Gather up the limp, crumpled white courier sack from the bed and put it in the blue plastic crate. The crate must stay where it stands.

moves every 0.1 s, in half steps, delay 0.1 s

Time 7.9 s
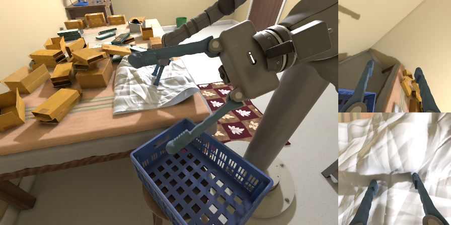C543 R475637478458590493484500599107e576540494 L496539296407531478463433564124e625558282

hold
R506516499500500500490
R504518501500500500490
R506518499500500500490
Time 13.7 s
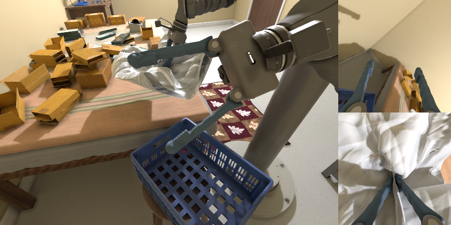C543 R497592426460591485465500594002e576534501 L496539296407531478463433564124e625558282

R556500362498484499500
R556500362498484499500
R557500361500484500500
R556498360500484500500
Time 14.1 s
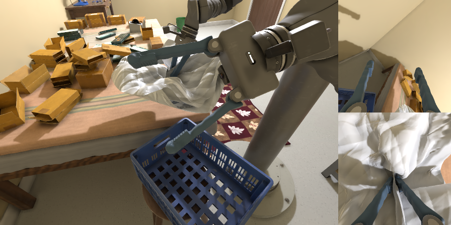C543 R507592404462591482457500590002e571539489 L496539296407531478463433564124e625558282

R557500361500484500500
R556500362500484500500
R556500362500486500500
R556500362500484500500
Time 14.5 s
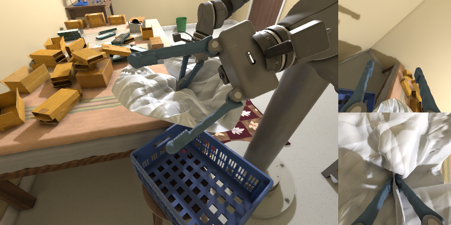C543 R516592382464591479449500586002e567543474 L496539296407531478463433564124e625558282

R556500362500480500500
R556506362499478502500
R556516362497480500500
R555532370e504512394
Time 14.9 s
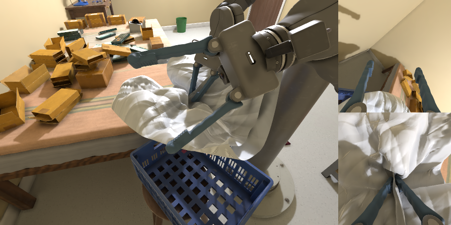C543 R525593360466591475440500580002e566546456 L496539296407531478463433564124e625558282

R547560386
R539586408500496500500
R526604436
R517606460
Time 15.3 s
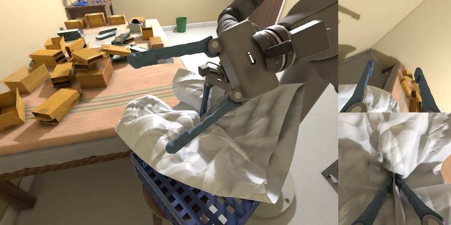C543 R532604343467591474438500578002e569548442 L496539296407531478463433564124e625558282

R509592479
R505578491
R503564497e511508493
R501556498e508506494
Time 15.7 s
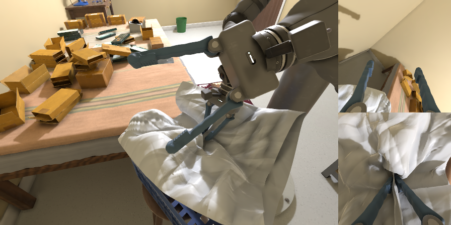C543 R533618340467591474438500578002e573551438 L496539296407531478463433564124e625558282

R500538500e504504498
Re503502500
R500508503
hold
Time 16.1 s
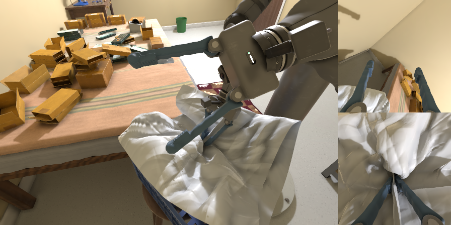C543 R533623340467591474437500578002e573551438 L496539296407531478463433564124e625558282

hold
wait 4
R500500500500502500540
R500500500500502500540
R501500498500500500540
